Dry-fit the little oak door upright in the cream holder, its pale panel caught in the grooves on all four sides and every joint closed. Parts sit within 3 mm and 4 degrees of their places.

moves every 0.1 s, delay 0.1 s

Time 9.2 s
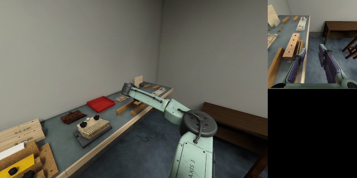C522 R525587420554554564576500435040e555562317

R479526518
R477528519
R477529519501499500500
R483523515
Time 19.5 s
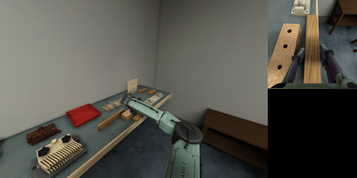C522 R516621417541577549577500436045e553580322

R500500500500500500490
R500500500500500500490
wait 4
R501484500500498498500
R502468500500496495500
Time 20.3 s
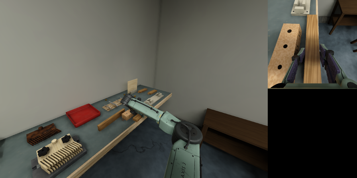C522 R516621417541577549577500436044e553580322

R504455501501494490500
R507454502501491486500
R511462504501489484500
R514473504501489484500e505478490
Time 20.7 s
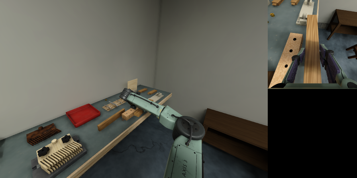C522 R518605418546571554582490443044e553571321

R516481504502489484500
R516487504502489484500
R517491505501489484500
R517494505501489484500
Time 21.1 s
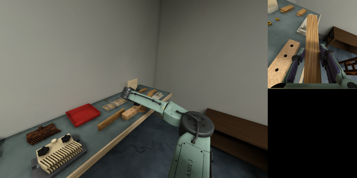C522 R524596419551559563585472456044e556564317

R517497505501489484500
R516499504502489485500
R516500504502489485500
R516501504502489484500
